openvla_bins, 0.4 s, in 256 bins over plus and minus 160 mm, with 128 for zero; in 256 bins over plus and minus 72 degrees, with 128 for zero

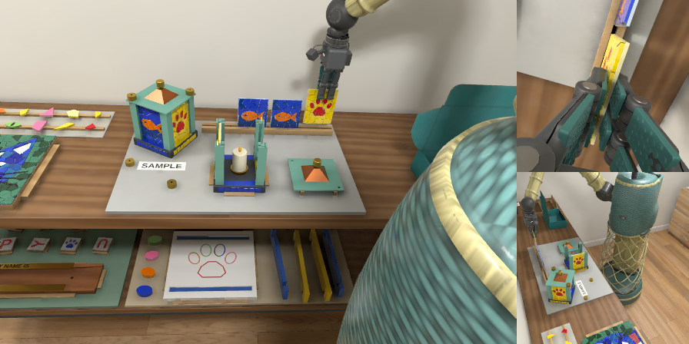R 204 -242 1096, -8 76 64, -8 -65 76, 6. Camera 1512, 7 -77 -64

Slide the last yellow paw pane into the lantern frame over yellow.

105 96 62 131 98 103 0
